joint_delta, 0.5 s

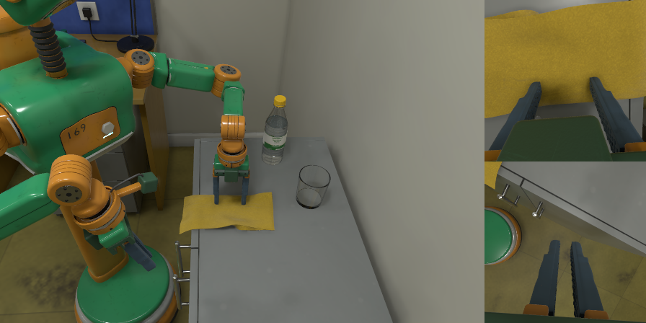R joints 88 35 -63 92 -93 98 -12, 428 -98 159, 20 24 -95, 92 -39 9, 13. L joints 67 55 -71 107 78 -89 0, 366 199 15, 5 -6 -100, -75 -66 0, 59. Torso joints 726. Camera 761 -264 738, -45 57 -69, 76 65 5

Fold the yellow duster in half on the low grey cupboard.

R502499500498501502500500 L515540464577529513331500 T499
